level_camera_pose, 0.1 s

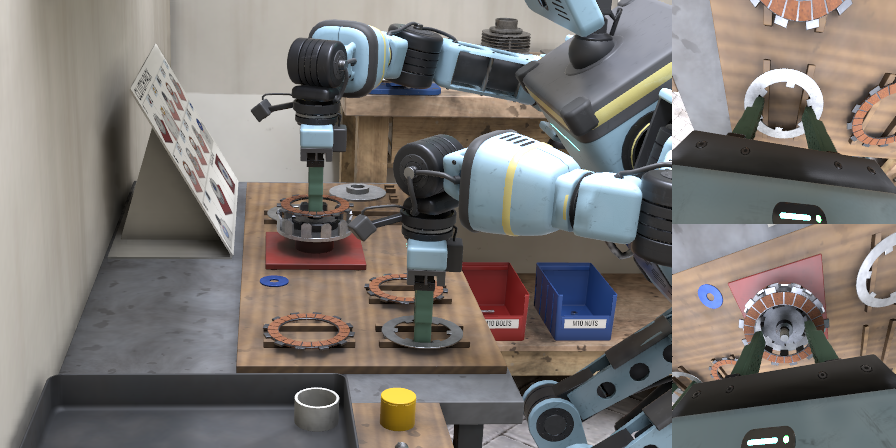R -18 492 1630, 1 100 0, -2 0 100, 55. L 126 561 1319, 0 100 0, 6 0 100, 53. Base. Camera 1374, 1 31 95, 100 -3 0
R495623657501600500498500600055 L531640580500600500506500600053 B500500500

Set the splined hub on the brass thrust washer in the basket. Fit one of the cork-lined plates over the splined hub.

R495624657500600500498500600060 L531640580500600500506500600058
